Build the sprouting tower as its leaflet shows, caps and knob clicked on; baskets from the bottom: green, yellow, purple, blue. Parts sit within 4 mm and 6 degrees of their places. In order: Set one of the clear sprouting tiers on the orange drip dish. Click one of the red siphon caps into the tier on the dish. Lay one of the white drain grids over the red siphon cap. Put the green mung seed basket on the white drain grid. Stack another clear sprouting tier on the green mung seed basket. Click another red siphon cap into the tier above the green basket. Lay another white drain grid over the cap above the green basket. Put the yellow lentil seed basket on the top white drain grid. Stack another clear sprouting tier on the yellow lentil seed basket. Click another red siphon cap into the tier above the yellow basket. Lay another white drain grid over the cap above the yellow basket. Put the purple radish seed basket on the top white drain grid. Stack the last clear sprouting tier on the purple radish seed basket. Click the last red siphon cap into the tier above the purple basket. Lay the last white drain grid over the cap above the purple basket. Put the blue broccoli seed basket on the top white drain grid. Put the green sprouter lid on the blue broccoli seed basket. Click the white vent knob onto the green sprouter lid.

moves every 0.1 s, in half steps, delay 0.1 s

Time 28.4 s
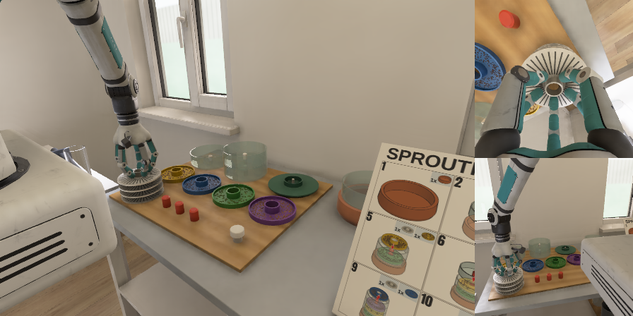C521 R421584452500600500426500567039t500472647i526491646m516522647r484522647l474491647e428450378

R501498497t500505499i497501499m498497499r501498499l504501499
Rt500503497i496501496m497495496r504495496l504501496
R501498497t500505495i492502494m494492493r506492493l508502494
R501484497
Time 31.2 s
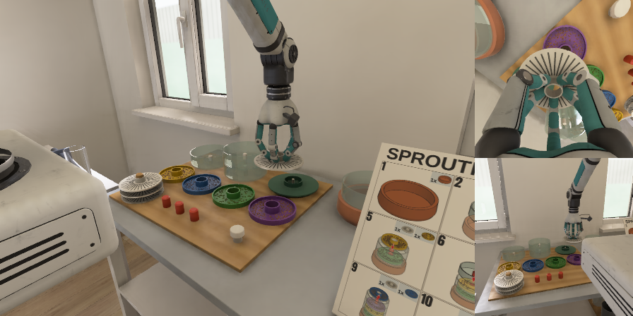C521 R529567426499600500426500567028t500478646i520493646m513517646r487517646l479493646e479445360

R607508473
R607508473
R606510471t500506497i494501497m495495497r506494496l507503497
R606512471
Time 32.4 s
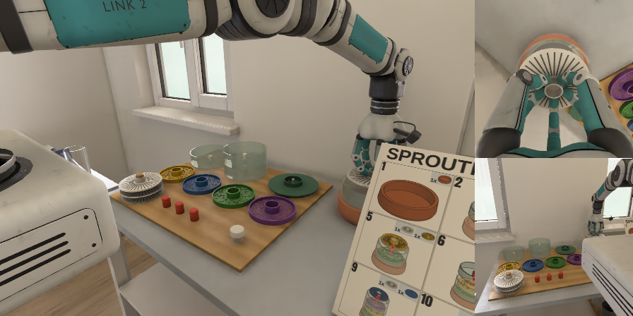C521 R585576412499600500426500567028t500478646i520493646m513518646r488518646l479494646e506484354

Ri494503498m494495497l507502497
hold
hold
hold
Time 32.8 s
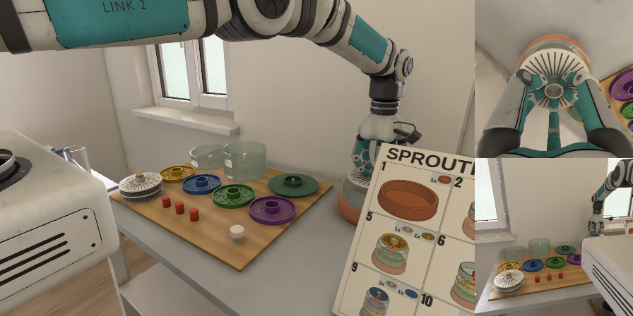C521 R585576412500600500426500567028t500478646i521493646m513518646r487518646l479494646e506484354

R497496499
hold
hold
hold
R498514497
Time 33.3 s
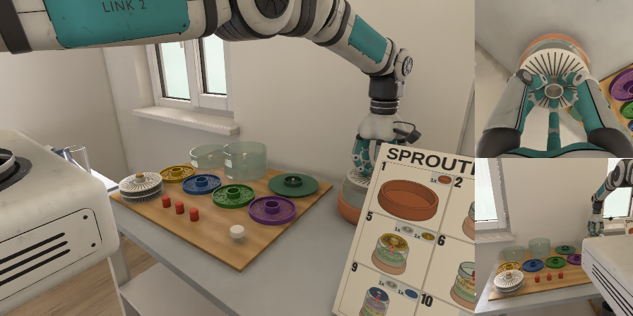C521 R585576413500600500426500567028t500478646i521494646m513518646r487518646l479494646e506484354

R497534495
R497552495
R498556497
R499544498
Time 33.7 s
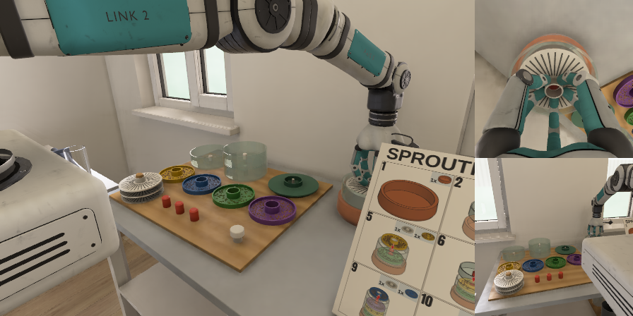C521 R585584412500600500426500567028t500478646i521494646m513518646r487518646l479494646e507488355

R499528498
R499512498
hold
hold
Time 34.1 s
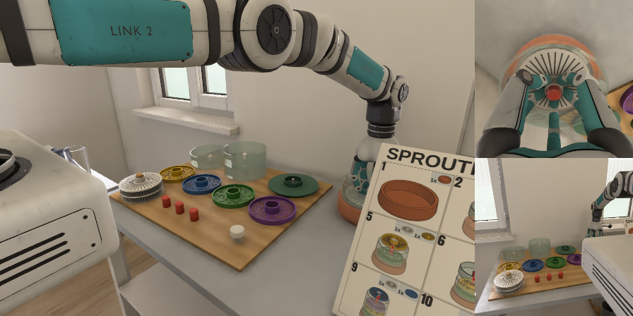C521 R585590412500600500426500567028t500478646i521494646m513518646r487518646l479494646e507494355

Rt500503499i497501498m497497498r503497498l503501498
R498502497t500500501i499500500m500499500r500499500l501500500
Rt500499500i501500500m500501500r500501500l499500500
R498500497m500501500r500501500
Rt500498500i501500500m501501500r500501500l499500500
R498498497t500498500i502499500m501501500r499501500l499499500
R496496498t500494500i506498500m503505500r497505500l495498500
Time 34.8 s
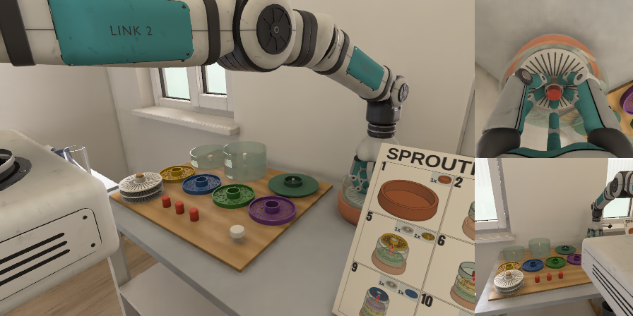C521 R585590412500600500426500567031t500476646i522493646m514519646r487519646l478493646e507494355

R499490498t500491500i509497500m506508500r493509500l491497500
R499478498t500490500i510496500m506509500r493510500l489496500
R498464497r495506500
R493440497
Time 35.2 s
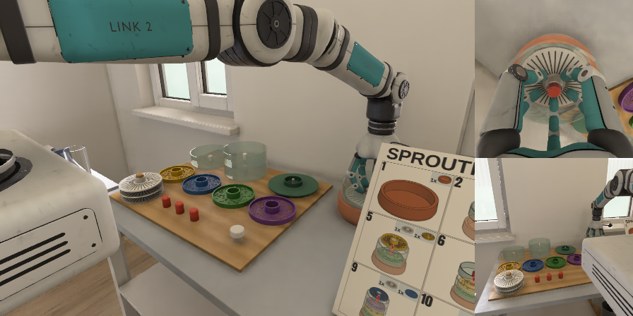C521 R585587412500600500426500567051t500467646i531490646m519527646r480527646l469490646e507492355

R487424502
R456430510t500497500i504499500m502503500r498503500l497499500
R423450518m502502500
R403468525
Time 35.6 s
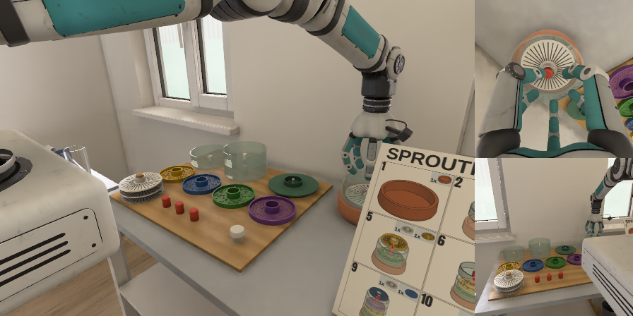C521 R579574414500600500426500567057t500463646i535488646m521530646r478530646l465488646e504477355

R395484527
R393498527
R393504527
R393508527
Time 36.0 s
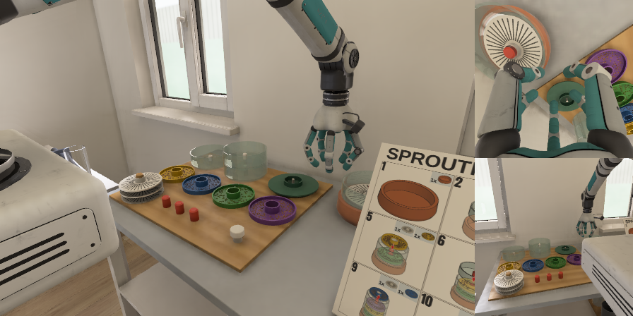C521 R557571420500600500426500567061t500462646i537488646m522531646r477531646l464488646e494459358

R393510527
R393514527
R394516526
R395520527
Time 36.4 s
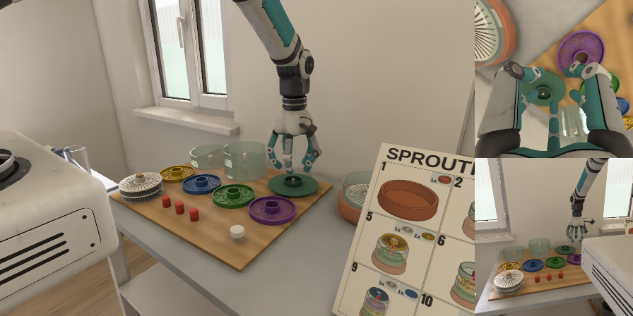C521 R533574427500600500426500567061t500462646i537488646m522531646r477531646l464488646e484451362

R397522526
R397524526
R399528525
R403532525
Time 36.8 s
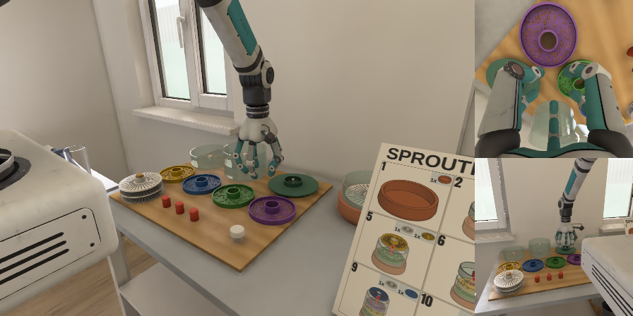C521 R511580433500600500426500567061t500462646i537488646m522531646r477531646l464488646e474448366

R413534521
R437530514
R466522506
R487512502
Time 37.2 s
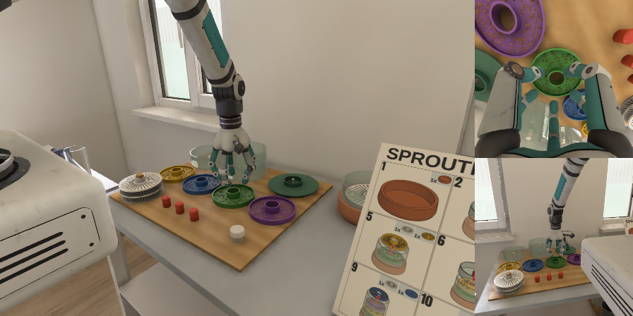C521 R495587437500600500426501567061t500462646i537488646m522531646r477531646l464488646e467450372

R496502498
hold
hold
hold
hold
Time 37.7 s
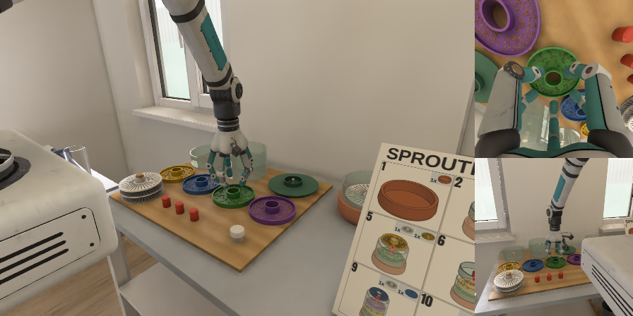C521 R494588438500600500426500567061t500462646i537488646m522531646r477531646l464488646e466451373

hold
R503498498
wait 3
R498510497t500503500i497501500m498497500r502498500l503501500
R498522497t500501500i498501500m499498500r501498500l502501500
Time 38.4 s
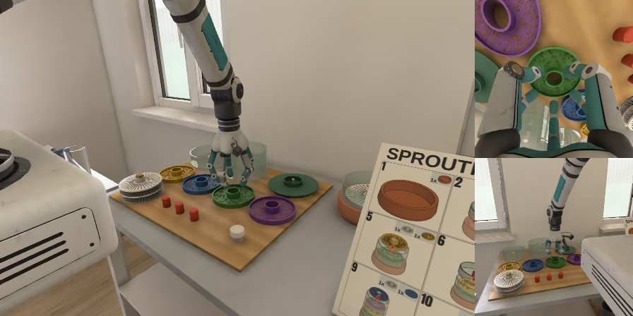C521 R494588438500600500426500567061t500462646i537488646m522531646r477531646l464488646e466451373

R499538498t500505499i493502498m496494498r504494498l507502498
R499546498t500502500i499501500m499499500r501499500l501501500
R499540498t500505501i496501501m498497501r502497501l504501501
R501524497t500506501i495502501m497495501r503496501l505502501
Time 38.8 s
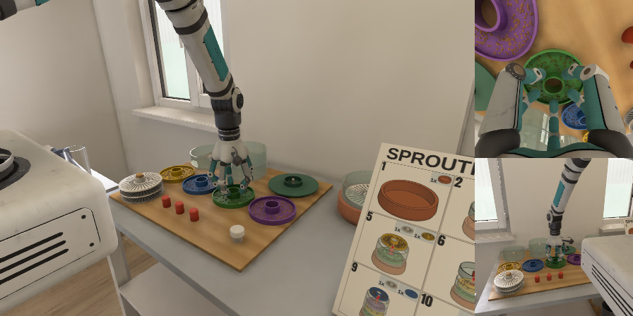C521 R494596437500600500426500567052t500466646i532489645m520527645r480528645l468490645e467457375

R501510497t500509500i491503500m494492500r505492500l509503500
Rt500511500i489503500m493491500r507491500l511503500
Rt500505500i490503500m497496500r506491500l510503500
Rt500499500i495502500m500501500r500501500l499500500
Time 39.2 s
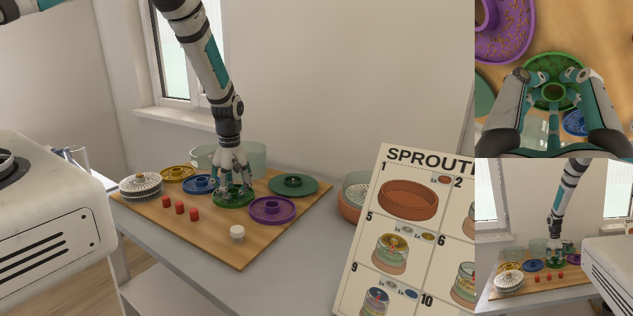C521 R494599438500600500426500567038t500474647i525492647m516522647r483523647l474492647e468459376

R501500497t500506497i495502497m495494497r504495497l506502497
R501488497t500510495i489504493m491489493r507490493l512504493
R505472497t500514494i485505491m489485491r511485491l518505491
R520446491t500512494
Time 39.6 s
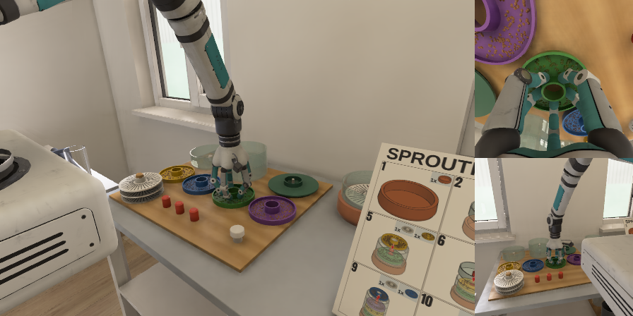C521 R494598438500600500426500567037t500474647i524492647m515521647r484522647l474492647e468458376

R540430485
R564432481
R581444477
R591454474
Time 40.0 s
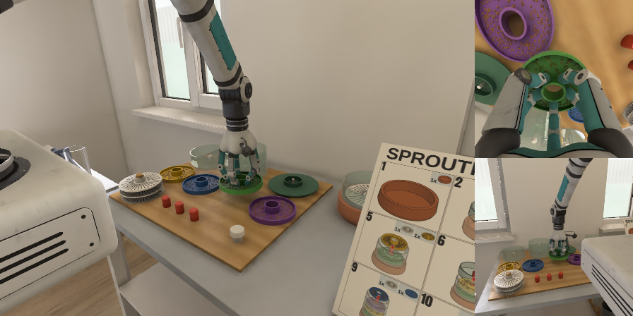C521 R502586435500600500426500567036t500475647i523493646m515520647r484522647l475492647e470451370

R595462472
R596468471
R598472470
R598478470
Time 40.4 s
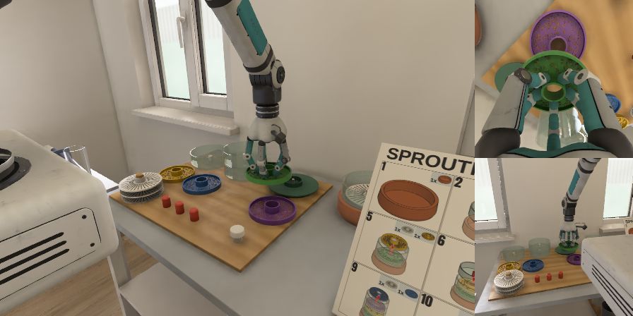C521 R522578430500600500426500567036t500475647i523493646m515520647r484522647l475492647e478450365

R599482472
R601484470
R600486469
R600490469i487504493m489487492
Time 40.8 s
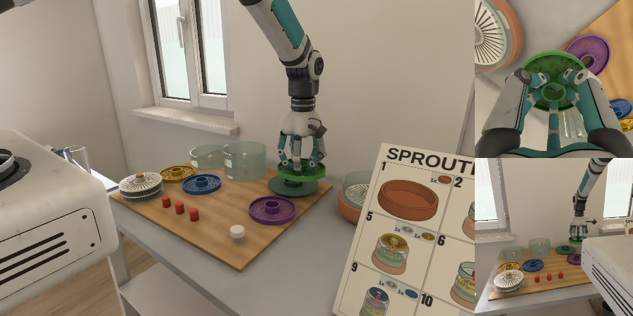C521 R544574424500600500426500567036t500475647i523493646m515520647r484522647l475492647e488454361

R601492470
R601496470
R598498470
R594504470
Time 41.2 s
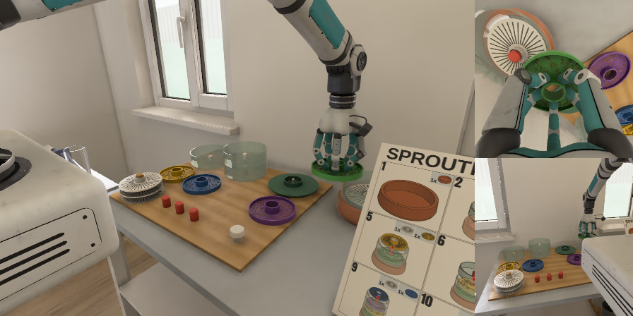C521 R566573418499600500426500567036t500475647i523493646m515521647r484522647l475492647e497464357

R584508474
R560514481
R534514489
R514508495
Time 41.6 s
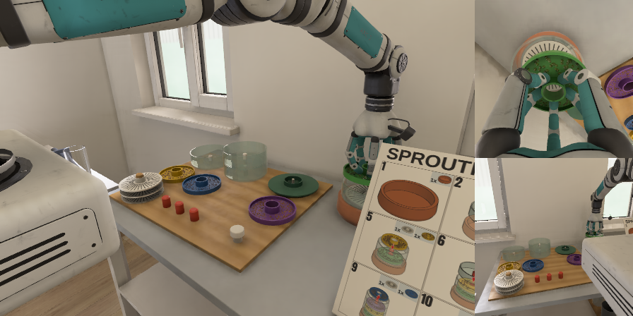C521 R583575413499600500426500567036t500475646i523493646m515521647r484522647l475492647e506480354

hold
hold
hold
hold
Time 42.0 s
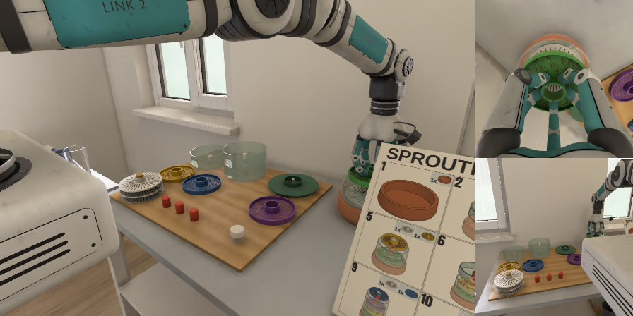C521 R585576412500600500426500567036t500475646i523493646m515521647r484522647l475492647e506484354

hold
R496496498m488488493
hold
hold
hold
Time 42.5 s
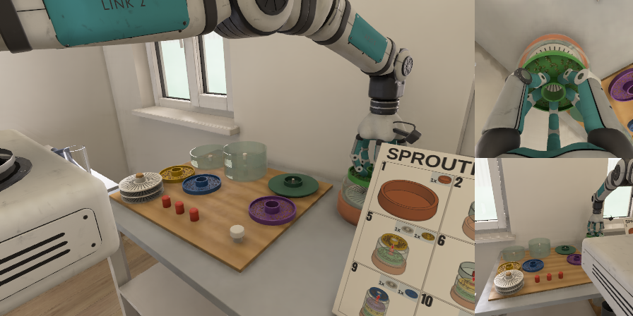C521 R585576412500600500426500567036t500475646i523493646m515521647r484522647l475492647e506483354

R498510497
R498522497503500501500
R498536497
R499540496
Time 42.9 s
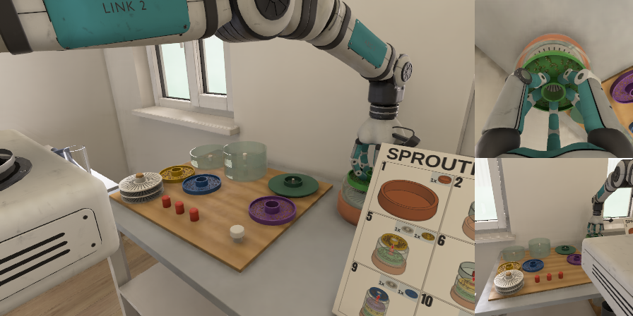C521 R585579412500600501426499567036t500475646i523493646m515521647r484522647l475492647e507484354

R498536497
R499524498
R499518498
R499514498
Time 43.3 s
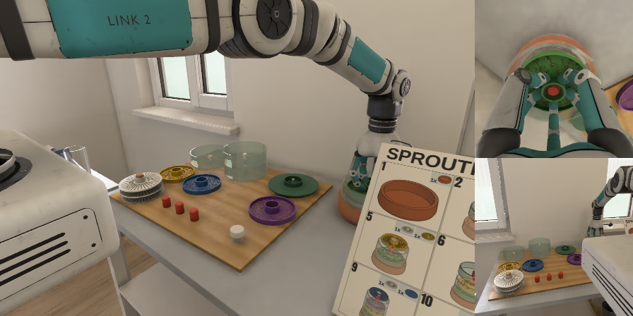C521 R585587412499600501426499567036t500475646i523493646m515521647r484522647l475492647e507490354

R498508497
R498502497
hold
hold
R498502497t500505498i493502497m494493496r506493496l509503496
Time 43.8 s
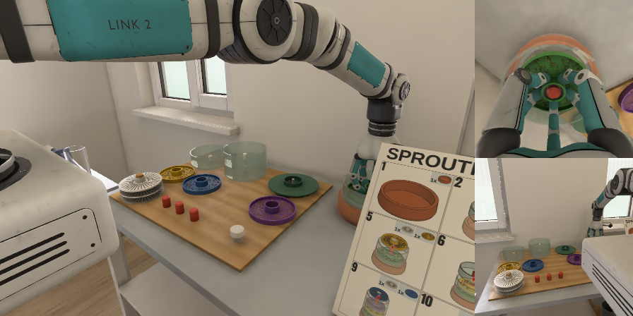C521 R585588412500600501426499567037t500474647i524493646m515521647r483522647l474492647e507492355

R498504497t500499500i499500500m500499500r500499500l501500500
Ri501500500m500501500r500501500l499500500
R498502497m500501500r500501500
Rt500499500i501500500m500501500r500501500l499500500
R498500497m501501500r499501500
R498498497t500495500i505498500m503505500r497504500l495498500
R498492497t500490500i508497500m506508500r495507500l491497500
R498480497t500485499i511496500m508511499r494509499l487495499
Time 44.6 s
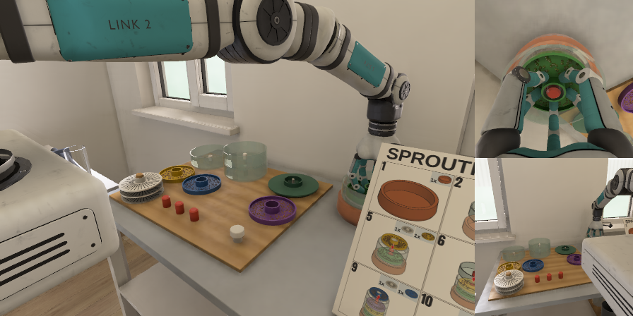C521 R585588412500600501426499567044t500471647i527492646m517524647r481525647l471491647e507491355

R497464499t500490500i510497500m506508500l490496500
R494442502m503504500l495498500
R486428507i504499500r499502500
R465428526500502500500t500497500i505498500m502503500r498503500l497499500
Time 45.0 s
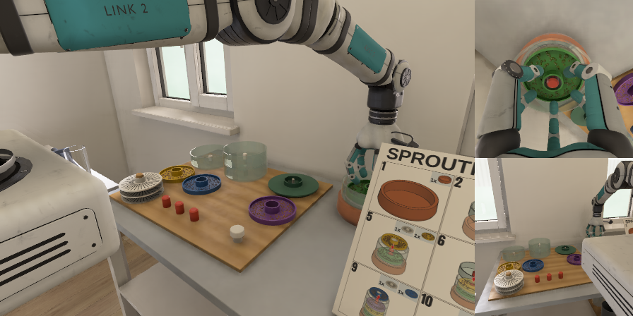C521 R584579413500600501426499567065t500459646i537488646m524533647r476533646l461487647e507485354

R441438545500506500500t500494500i507497500m504506500r496506500l494498500
R424452559500508500500t500491500i510496500m506508500r494508500l491497500
R419466562500510500500t500489500i511496500m507509500r493509500l489497500
R416476564498512501500t500489500i511496500m507509500r493510500l489496500
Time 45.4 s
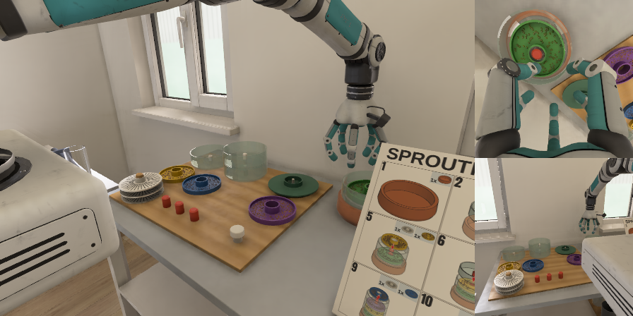C521 R571568423500600501429499570080t500452647i545485647m528539647r472539646l454485647e500471358

R416480564498514501500t500488500i511497500m507510500r493510500l489496500
R414486566500514500500t500489500i512497500m507510500r493510500l489496500
R414488566501514502500t500489500i512496500m507510500r493510500l488496500
R414492566501514502500t500489500i512496500m507510500r493510500l488496500
